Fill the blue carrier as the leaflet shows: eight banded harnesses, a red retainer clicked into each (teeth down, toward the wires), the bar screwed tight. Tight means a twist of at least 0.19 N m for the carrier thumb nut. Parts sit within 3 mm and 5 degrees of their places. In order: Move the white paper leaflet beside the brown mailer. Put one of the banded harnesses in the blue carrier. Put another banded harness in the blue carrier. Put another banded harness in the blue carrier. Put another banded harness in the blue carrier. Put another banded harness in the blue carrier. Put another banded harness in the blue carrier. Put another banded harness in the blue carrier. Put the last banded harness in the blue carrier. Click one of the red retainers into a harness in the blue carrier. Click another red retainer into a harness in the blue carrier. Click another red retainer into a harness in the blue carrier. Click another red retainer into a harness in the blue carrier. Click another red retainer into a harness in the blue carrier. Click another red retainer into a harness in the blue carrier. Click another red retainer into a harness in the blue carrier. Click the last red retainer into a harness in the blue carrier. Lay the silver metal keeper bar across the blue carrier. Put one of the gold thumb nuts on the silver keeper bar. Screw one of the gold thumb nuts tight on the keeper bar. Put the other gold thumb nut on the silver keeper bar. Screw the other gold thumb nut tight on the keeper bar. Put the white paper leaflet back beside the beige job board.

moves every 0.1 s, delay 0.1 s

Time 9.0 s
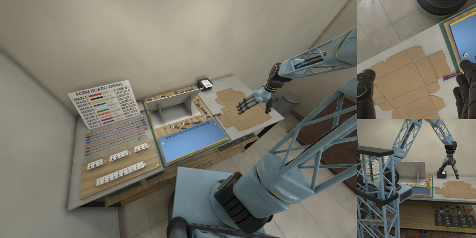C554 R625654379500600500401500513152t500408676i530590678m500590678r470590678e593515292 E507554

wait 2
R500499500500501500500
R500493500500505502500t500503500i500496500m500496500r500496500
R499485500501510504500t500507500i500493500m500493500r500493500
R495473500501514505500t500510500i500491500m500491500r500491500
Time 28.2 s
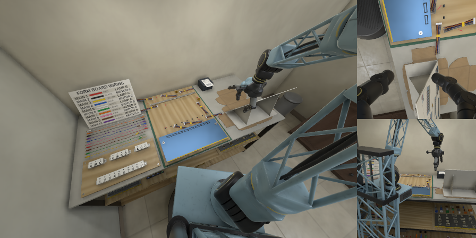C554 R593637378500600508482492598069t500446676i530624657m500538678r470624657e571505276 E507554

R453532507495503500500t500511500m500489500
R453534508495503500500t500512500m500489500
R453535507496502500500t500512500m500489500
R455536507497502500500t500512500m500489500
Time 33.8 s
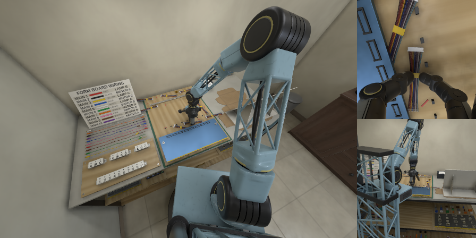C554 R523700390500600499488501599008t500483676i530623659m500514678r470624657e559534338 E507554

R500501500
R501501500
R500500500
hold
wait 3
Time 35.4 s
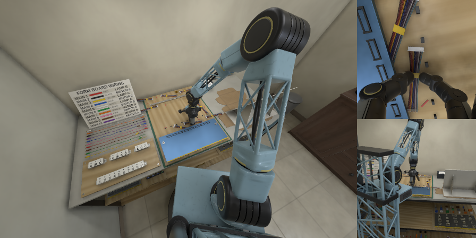C554 R523701390500600498487502599008t500483676i530623659m500514678r470624657e560535338 E507554

Rt500505500
Rt500505500m500495500
Rt500502499m500497499
Rt500506497i500500499m500491496r500498502
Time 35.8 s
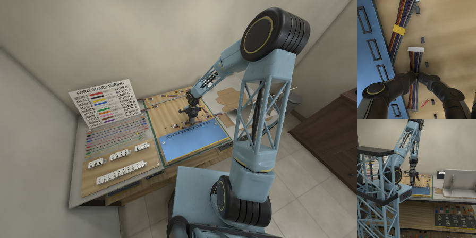C554 R523701390500600498487502599000t500488676i530622660m500510678r470624657e560535338 E507554

Rt500511496i500496503m500484493r500494505
Rt500512495i500493505m500482492r500492507
Ri500494505r500492506
Ri500496503r500492506
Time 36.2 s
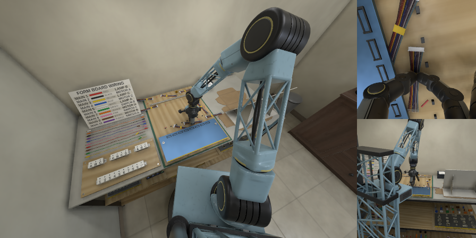C554 R523701390500600498487502599000t500489676i530614666m500509678r470619662e560535338 E507554

R500500500500497500500r500492506
R499500500500491500500i500498501r500492505
R498498500500490500500i500498501r500493505
R499496500
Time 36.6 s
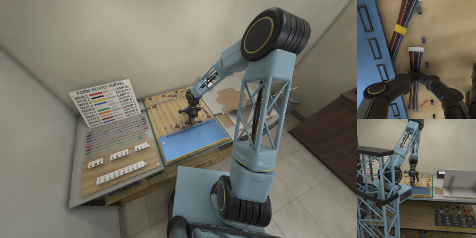C554 R523701390500600498482502598000t500489676i530609669m500509678r470610669e560535338 E507554

R500492500i500496502r500496502
R500488499i500495503r500501499
R500483500i500495503r500502499
R500480500i500495503r500498501
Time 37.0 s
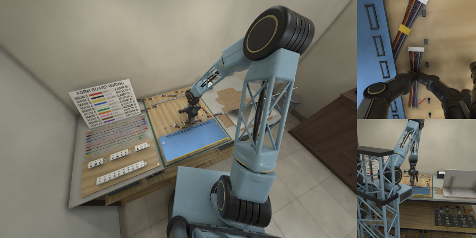C554 R522698389501600498477502597000t500489676i530605672m500509678r470604672e561534337 E507554

R496481494500505500500r500497501
R490484482500516500500i500498501r500499500
R481489469500526500500r500497501
R475494459500532500500r500495503
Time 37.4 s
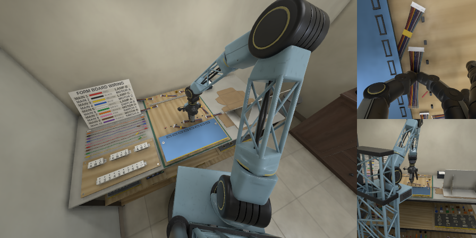C554 R520691387500600498486502599000t500489676i530600674m500509678r470603672e560528330 E507554

R472499454499535500500
R471500453499537500500i500499500r500496502
R472500454500537500500
R473500455500536500500
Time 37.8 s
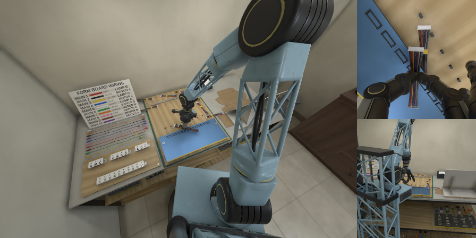C554 R510689370500600498533502594000t500489676i530600675m500509678r470599675e546521321 E507554

R474501457500535500500i500497501r500499500e473491478
R477504461499534500500e474494482
R481507469499533501500i500496501r500498500e474497487
R488511481499531501500e477501495
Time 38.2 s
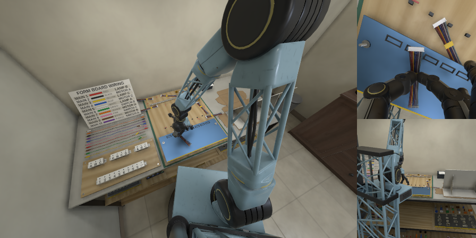C554 R499690353499600499574501567000t500489676i530597675m500509678r470596676e534517312 E507554

R495511492500525500500e484504501
R500507498500514500500e492503502
Re498501501
hold
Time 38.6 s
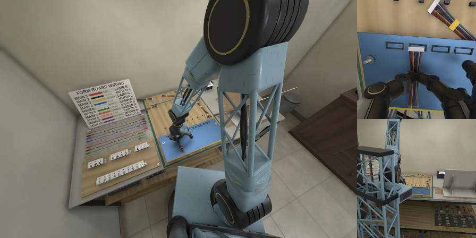C554 R496693347498600499593502538000t500489676i530594676m500509678r470595676e526518311 E507554

hold
R501504500499500499500
R501507500499500498500
R501510501499500498500
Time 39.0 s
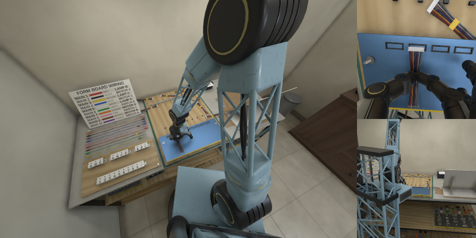C554 R496694348498600499593502537000t500489676i530594676m500509678r470595676e526518311 E507554

R501509501
R500506502
R499502503
hold
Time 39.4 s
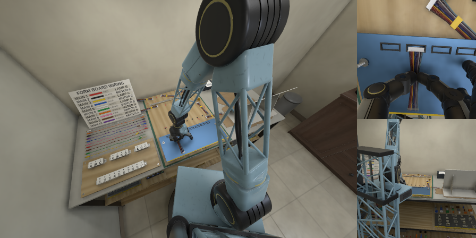C554 R497697348500600498593501537000t500489676i530594676m500509678r470595676e523521314 E507554

hold
Rt500510495i500503499m500484492r500503499
Rt500504498i500513494m500493496r500514493
Rt500497499i500522488m500502499r500518490
Rt500495500i500521487m500506500r500521486
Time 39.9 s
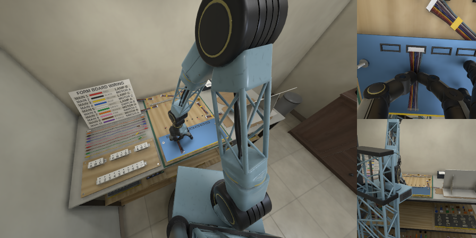C554 R497697348500600498593501537000t500489676i530599674m500509678r470599674e523521315 E507554

Rt500495500i500516489r500518487
Ri500510491
R500499500
R500497500i500504496
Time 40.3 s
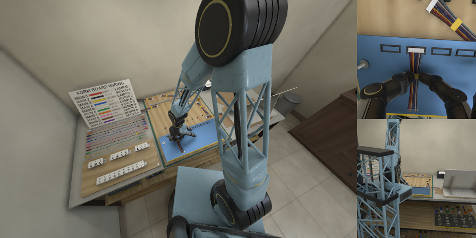C554 R496697348500600498593501537007t500484676i530622660m500514678r470623658e523521315 E507554

R501495503500495500500i500503497
R502492506500487500500i500503497
R503492516500478500500
R505493528500473501500i500503497
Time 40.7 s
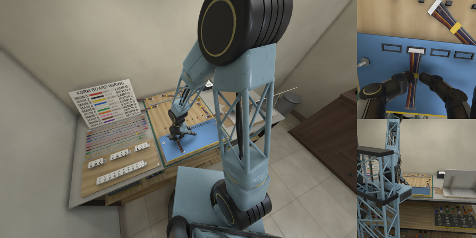C554 R497696350500600498590500544008t500483676i530619662m500515678r470624657e525520314 E507554

R508497540500470501500i500506494
R510498548500469501500
R509499549500469501500i500507494e528514529
R508500545500470501500e528515527
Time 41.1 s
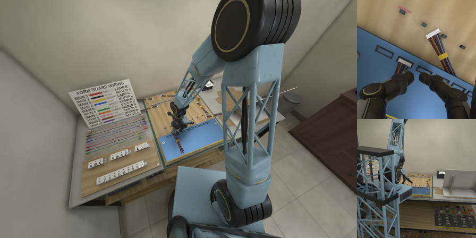C554 R499694364500600498565501576008t500483676i530619662m500515678r470624657e534522321 E507554

R507503534500472501500e523514523
R504505521501474501500e516511517
R501505510501481501500e510507511
hold
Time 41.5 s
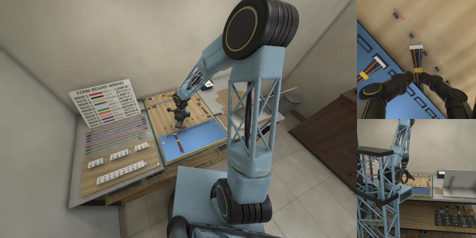C554 R502695378500600498530502596008t500483676i530624657m500515678r470624657e543528331 E507554

R500501500500498500500
hold
hold
R501505500500500500500
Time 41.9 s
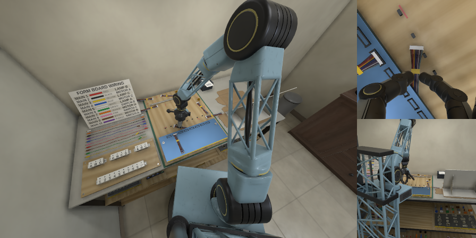C554 R502695379500600498521502598008t500483676i530624657m500515678r470624657e544529332 E507554

R501510500500499500500
R500513501
R500512500500499500500
R500508500
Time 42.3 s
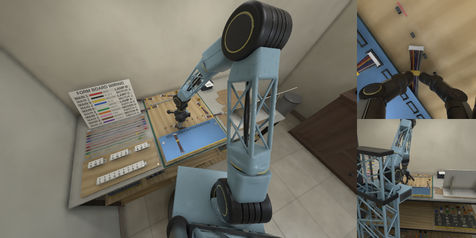C554 R502699379500600498520502598008t500483676i530624657m500515678r470624657e543531334 E507554

hold
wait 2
Rt500503500m500497500
Rt500504500m500496500
Rt500504500m500496500
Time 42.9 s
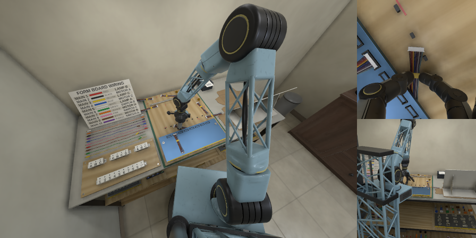C554 R502701379500600498520502598007t500484676i530624657m500514678r470624657e543532335 E507554

Rt500504500m500496500
Rt500504500m500496500
Rt500501500m500499500
Rt500505498i500499501m500492497r500498502
Rt500509496i500495504m500486493r500493506
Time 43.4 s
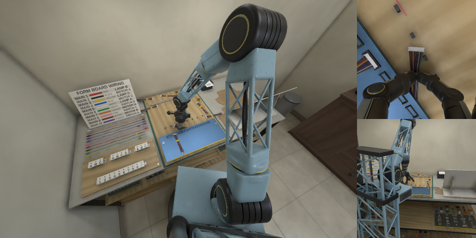C554 R502701379500600498520502598000t500488676i530624657m500509678r470624657e543532335 E507554

Rt500511495i500491508m500482492
Rr500492506
Ri500492506r500492506
R500500500500499500500i500492506r500492506
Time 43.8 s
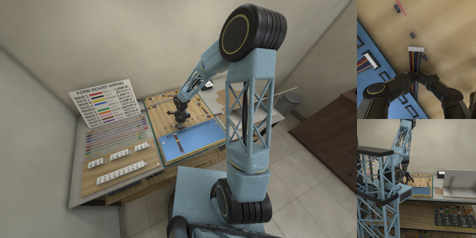C554 R502701379500600498520502598000t500488676i530616664m500508678r470616664e543532336 E507554

R500500500500495500500i500492505r500492505
R500500500500491500500i500493504r500492505
R500500501500487500500r500493504
R500499502500485500500i500494503r500493504
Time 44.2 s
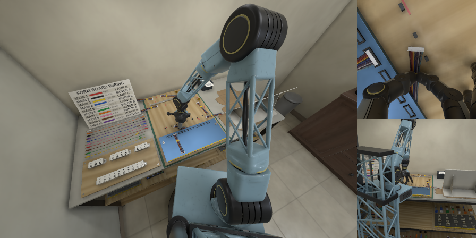C554 R502701379500600498512502599000t500488676i530606671m500508678r470606671e543532336 E507554

R499499503500484500500i500493504r500494503
R499499502500484500500
R499500503500484500500i500495502r500496502
R499500503500485500500
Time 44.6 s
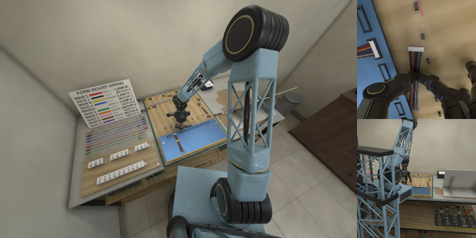C554 R502700380500600498489502599000t500488676i530599675m500508678r470599674e546533337 E507554

R498500503500486500500i500497501r500497501
R498499502500488500500
R500498502500493500500i500498501r500498501
R501495501e507499499
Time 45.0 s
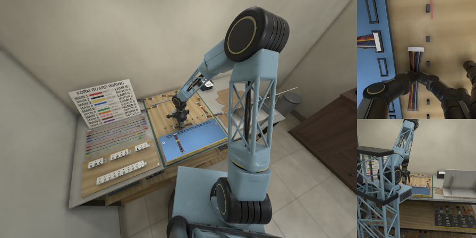C554 R502700381501600498471502596000t500488676i530596676m500508678r470596676e548534338 E507554

R500490500
R500485500
R500481500
R501480498500502500500
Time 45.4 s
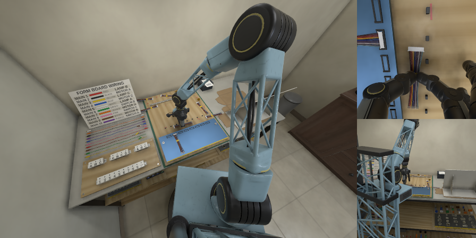C554 R502696382501600498471502596000t500488676i530595676m500508678r470595677e550533337 E507554

R503482489500514500500
R505486478500528500500
R507492466500538500500
R509497459499543500500
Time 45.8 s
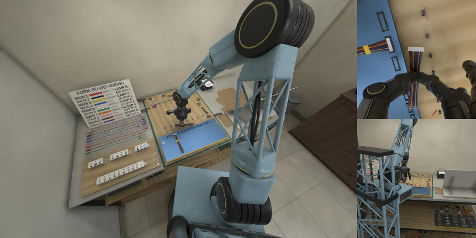C554 R503689376500600498496502600000t500488676i530595676m500508678r470595677e549527329 E507554

R510500456499546500500
R510501457500548500500
R509504462500547500500e484488477
R507508470499545500500
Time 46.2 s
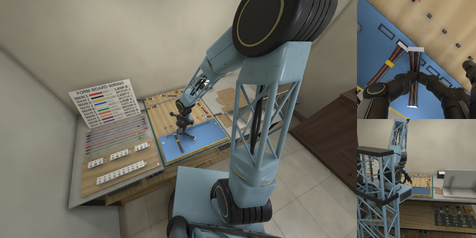C554 R507689359499600499557502582000t500488676i530595676m500508678r470595677e542519317 E507554

R505510484499542500500
R501510493499536500500
R500506498500522500500
hold
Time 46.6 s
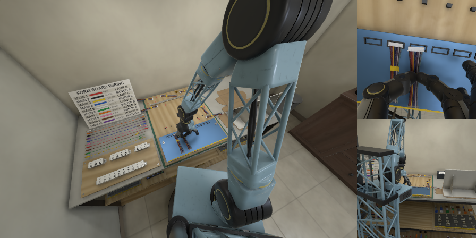C554 R508693352498600499592502540000t500488676i530595676m500508678r470595677e536517313 E507554

hold
hold
R500500500500500500500
R500502500500500499500
R500506500499500498500
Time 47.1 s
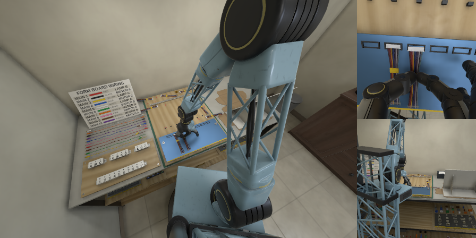C554 R508693352498600499593502537000t500488676i530595676m500508678r470595677e534518313 E507554

R499509499498500498500
R500510499499501498500
R500508500
R499504502
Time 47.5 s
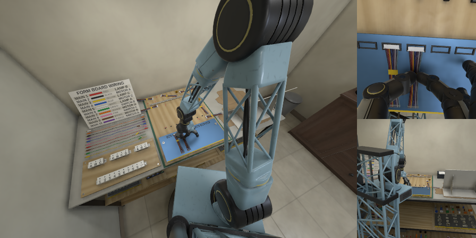C554 R508696352500600498593501537000t500488676i530595676m500508678r470595677e531520316 E507554

R499501503
hold
hold
Rm500483491
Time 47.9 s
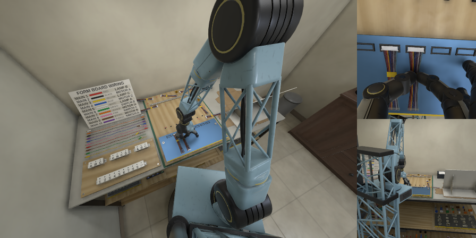C554 R508697353501600498593500537000t500488676i530595676m500508678r470595677e530521317 E507554

Rt500507497i500508496m500488494r500508496
Rt500500499i500517491m500498498r500520488
Rt500496500i500526483m500505500r500520488
Rt500495500i500522484m500506500r500516489
Rr500513490
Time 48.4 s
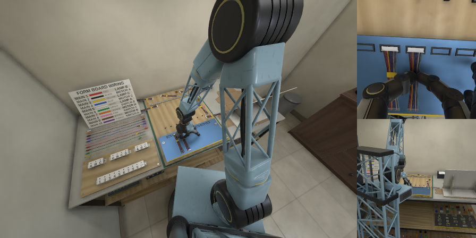C554 R508697353501600498593500537000t500487675i530611667m500509677r470611667e530521317 E507554

hold
hold
Rr500502498
R500498500
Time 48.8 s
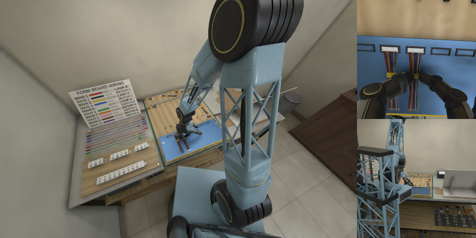C554 R508697353501600498593500537008t500483676i530624657m500514678r470624658e530521317 E507554

R501496501500499500500
R504493504500492500500
R510491508500485500500
R520493518500481501500
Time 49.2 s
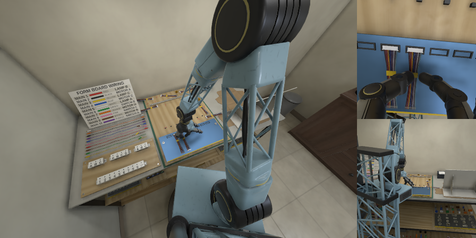C554 R509695354501600498590500543008t500483676i530624657m500514678r470625657e531520316 E507554

R531496527500479501500
R538499534500477501500
R541500536500476500500e540508517
R542499537500475500500
